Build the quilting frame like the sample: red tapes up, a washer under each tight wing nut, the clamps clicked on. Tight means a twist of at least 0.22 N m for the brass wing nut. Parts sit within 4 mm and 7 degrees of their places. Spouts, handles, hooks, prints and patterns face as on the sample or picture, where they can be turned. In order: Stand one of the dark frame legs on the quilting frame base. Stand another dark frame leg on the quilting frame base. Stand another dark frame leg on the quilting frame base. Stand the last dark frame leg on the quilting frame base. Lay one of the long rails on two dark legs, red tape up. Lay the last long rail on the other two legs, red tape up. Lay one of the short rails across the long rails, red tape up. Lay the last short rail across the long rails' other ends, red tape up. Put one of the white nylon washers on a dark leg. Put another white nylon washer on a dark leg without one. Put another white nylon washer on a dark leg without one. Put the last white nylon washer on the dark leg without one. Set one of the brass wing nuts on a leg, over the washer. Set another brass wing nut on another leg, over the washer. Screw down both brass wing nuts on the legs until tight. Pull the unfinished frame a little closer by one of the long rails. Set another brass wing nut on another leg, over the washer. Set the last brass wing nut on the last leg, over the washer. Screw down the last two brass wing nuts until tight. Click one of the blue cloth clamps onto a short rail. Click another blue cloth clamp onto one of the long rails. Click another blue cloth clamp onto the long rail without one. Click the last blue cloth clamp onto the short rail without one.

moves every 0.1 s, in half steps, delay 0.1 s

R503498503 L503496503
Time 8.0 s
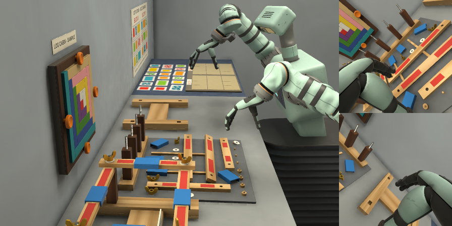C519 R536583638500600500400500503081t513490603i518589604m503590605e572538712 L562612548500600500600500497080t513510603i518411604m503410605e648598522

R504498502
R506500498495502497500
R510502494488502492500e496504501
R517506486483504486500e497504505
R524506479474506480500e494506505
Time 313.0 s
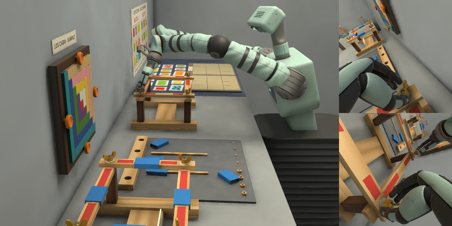C519 R475608721467594503480496402022t513522605i518556605m503557605e559582771 L471607647465594502506500600021t513477605i518444605m503444605e551560626

R502492496471594488500m500499500 L503498495472584490500
R500494494474594488500e518450506 L502496496471594488500
R499496496477594488500m500498500 L499496496473596487500t499500500
R497494497478596487500 L499496496478596487500
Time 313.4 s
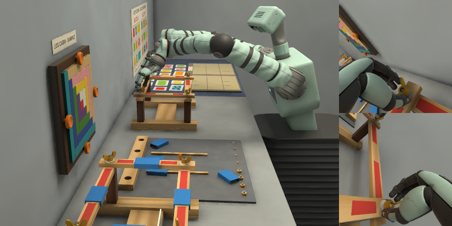C519 R475607721478598502420484442022t512522605i518556605m503558606e564571774 L471607646474597501565516574022t514478605i518443605m503444605e553557609

R496496498481596490500m500497499 L497498497481596487500i499502500
R497496500483598496500 L499496498483596486500
R500496500483598502500 L499496498483598493500e503534442
R501496502484598509500 L500498500486598502500t498499500
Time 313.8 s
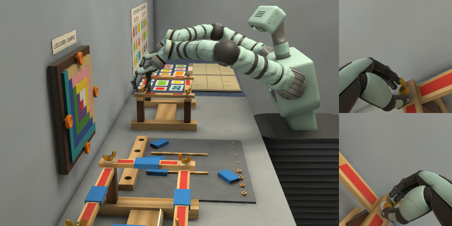C519 R474607720485599501402485514022t512522605i518556605m504556605e562562763 L471607646485599500599514508022t513478605i517443606m503444605e554563593

R501494502483598514500e483476414 L503496500485596510500
R503494500482596516500 L502496499485596513500t498499499i501502499
R504496502479596516500 L502498499482596513500
R505496503476596515500t501502499 L503498500479596516500t499498499
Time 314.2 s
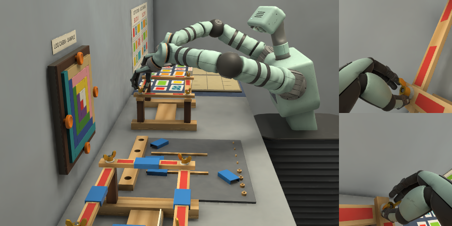C519 R473607721475597501440484578022t512522605i518556605m504556605e559558745 L471607646478598500576517437022t513478605i517444605m503444605e554574584

R505498503473594515500 L503498503476594515500
R507498502469592516500 L504498505473594515500
R507500502475570511500 L505498506472594514500
R507500502488532505500 L505496506469594513500t498499500i501500500
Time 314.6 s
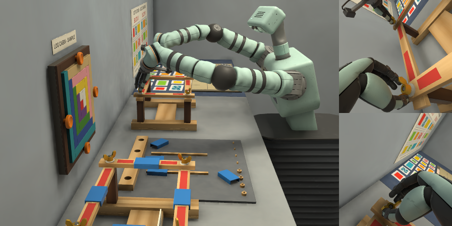C519 R473607721465594502506500600021t512522604i518556605m504556605e555565729 L470607646467594501512505401021t513477604i518445605m503444605e548582593

L507498505474572512500i500500501
L510498505485534505500t498499500
R506498500500500500500t501502500i500499500
Rt501506499i499496499m500498499 L506498500t499498500
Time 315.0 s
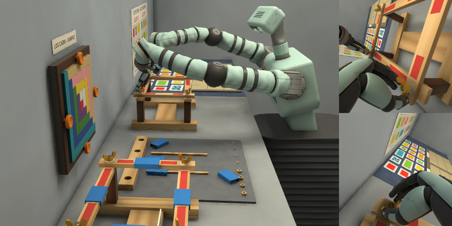C519 R473607721464593502513503599021t512523604i518556605m504556605e555566728 L470607647462593503470491405022t512478604i518444606m503444605e545581604

Rt501508498i499495499 Li500500499
Rt500503500i500499500m500499500 L504498502500498500500
R504498502506484498500t500501500m500498500 L504498502506484498500
R504496502513464494500 L504496499513464497500e504520462
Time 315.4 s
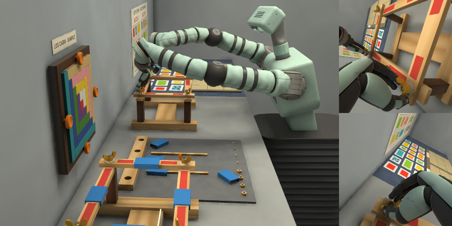C519 R473607721464593502512502599015t513526604i517553604m504555605e555565729 L470607647463593502473491404021t512478605i518444605m503444605e545581602

R506496500515456493500t500501500i500499500 L504496499516456494500t500498500
R504496499515454493500t500497501i500502501m500502501 L504496499518454493500t501500500
R503482500515458493500 L504482502516458494500
R503464500512462492500 L503466500513462494500
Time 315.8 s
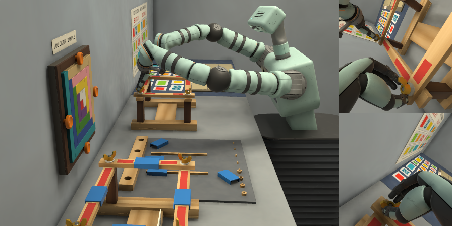C519 R474606721469595502478491597017t512525604i518554605m504554605e557560737 L470606646467594501506504400020t512476605i518444605m503444605e548584592

R503470500513446491500t500498500i500501500m500501500 L503470500516448491500t501501500
R503486500518426487500e511490562 L503484500522426489500e518476466
R503496500519414486500e512502569 L503494500524416487500e522466473
R503498500519410486500 L503498500524414485500
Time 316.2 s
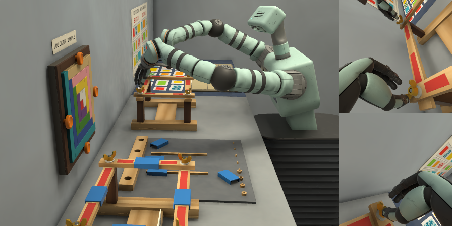C519 R474602720477597501435483574020t512523604i518556606m504556605e561557750 L470602646473596500551515415021t513477605i518444605m503444605e553577585

R504498502517410486500 L503498503521412484500
R503498503512410487500 L503496503517410486500
R504500502512410492500 L503496500516410488500
R507500502514410501500 L503496500515410493500
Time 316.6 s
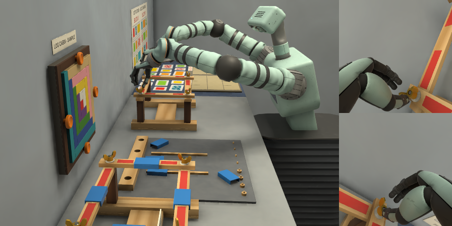C519 R474602720486599501402486513021t512523604i518556605m504556605e563563765 L471602646484599501594516469021t513477605i518444605m503444605e554568588

R507498502515410508500 L504496502516410500500
R508498503515410511500 L507496502515408508500
R508500503518410511500 L508498501516408510500
R505502503520410511500 L507498502520410511500e487478583
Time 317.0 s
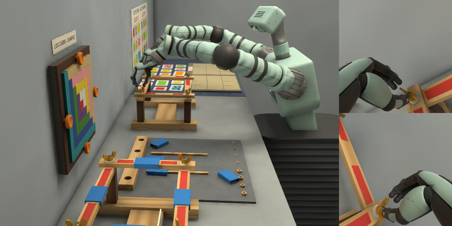C519 R475602721478598502418483445021t512523604i518556605m504556605e564573774 L471602646481598502591517539021t513477605i518444605m503444605e552562600

R504502502523410512500 L506498500520410511500
R506500500526412512500 L506498500523410512500
R506500500530412511500 L507498502526412512500
R506500500530414511500 L507500502528414510500
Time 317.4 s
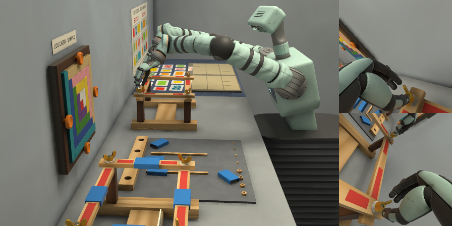C519 R475603721468595502473493404021t512523604i518556605m504556605e558580768 L471602646470595502543511589021t513477605i518444605m503444605e551559618

R506504500523438509500 L507504502522436507500
R504510499515466505500 L506512500511466504500e497516545
R506516498507486502500 L504518499504486502500e501508528
R506520498502500499500 L504518499500500500500e498508513
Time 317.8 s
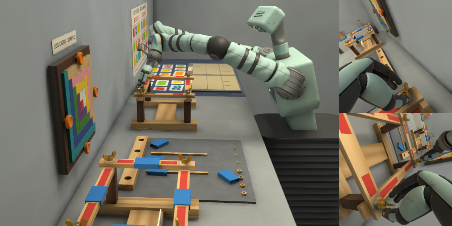C519 R475605722462593501513507401021t512523604i518556605m504556605e554582760 L471605646465593502505500600021t513477605i518444605m503444605e551561627

R503514497489532496500 L504514499489532496500e499498480
R502504496475570493500 L503504497477570491500e502486448
R503494497470590489500 L502496496471590488500
R503494497468594488500 L502494496473594487500
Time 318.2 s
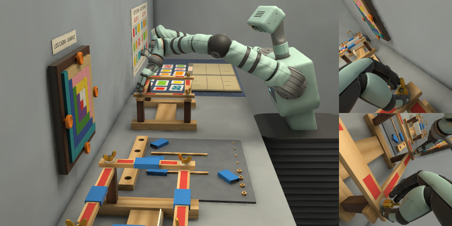C519 R475608721467594503478496402021t512522604i518556605m504557606e559583771 L471607646470595502539510592021t513477605i518444605m503444605e552557617

R499494496468596488500 L500496497475596487500t499500500
R498494494471596488500t501500500 L497496497478596487500
R499496496477596488500 L497496497481596487500t498500500
R497496497480598489500m500498499 L499496498484596488500e503534436
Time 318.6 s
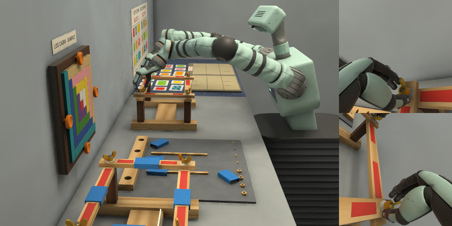C519 R475608721479598502418483445022t512522604i518556605m504557606e563574774 L471607646481598501591517539022t514478605i518443605m503444605e554561598

R496496498481598490500 L499496498485598495500i500501501
R498494501482598494500t502501500 L500496497485598505500
R500494500484600503500m499498499 L502496499486598512500i500502500
R501496502484600512500 L503498500485596516500
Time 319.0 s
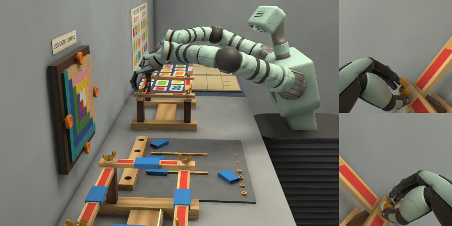C519 R474607720485599500403486518022t512522604i518556605m504557605e561566763 L471607646483599500592516464022t513478605i518443606m503444605e555569586

R504496502482598516500t501502500 L503498500482594516500t498499499
R504496502482598516500 L503496500478594514500
R503496503478596514500m500499500e481492399 L504496502475596514500
R505496503473596515500 L504498505473596515500
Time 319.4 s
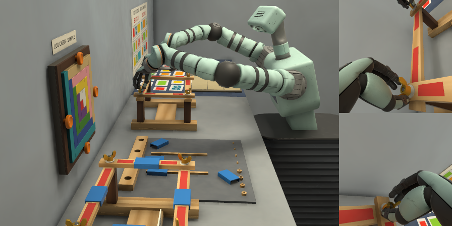C519 R473607721475597501443484581021t513522605i518556605m503556605e557562746 L470607646472596500542512410022t513478604i518444606m503444605e551580587

R508496503473590515500 L504498505473588515500t499498500
R507498505475582514500t501502500 L504498505472580514500
R505498503479564510500e490534421 L507498505477562510500
R506498500488532505500 L507498505485532505500
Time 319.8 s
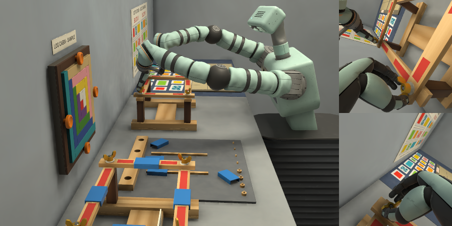C519 R473607722465594502506500600021t513522605i518556605m503556605e555566729 L470607646463593503479495402021t512478604i518444605m503444605e545582602

hold
Rm501499500 L507496502
Rm501498500
hold
